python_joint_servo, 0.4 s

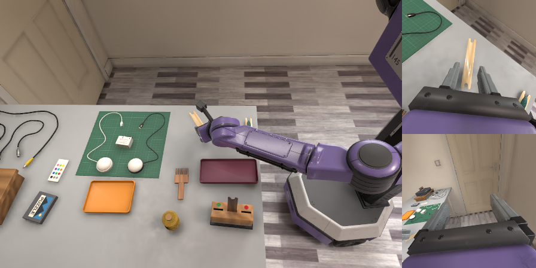R joints 149 -11 -63 140 -73 101 -167, 429 -508 330, 98 -18 -7, -18 -98 1, 94. L joints 78 9 86 45 104 48 -59, 687 -47 38, 27 -64 -72, -92 -39 0, 43. Torso joints 711. Camera 684 481 765, 2 -57 -82, -99 7 -8
right.servo_j([2.606, -0.184, -1.091, 2.443, -1.276, 1.770, -2.912])
right.gripper.move(0.094)
left.servo_j([1.354, 0.153, 1.506, 0.790, 1.808, 0.844, -1.030])
left.gripper.move(0.043)
torso.move(0.711)

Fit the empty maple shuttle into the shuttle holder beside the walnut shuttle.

left.servo_j([1.313, 0.098, 1.523, 0.698, 1.822, 0.839, -1.093])
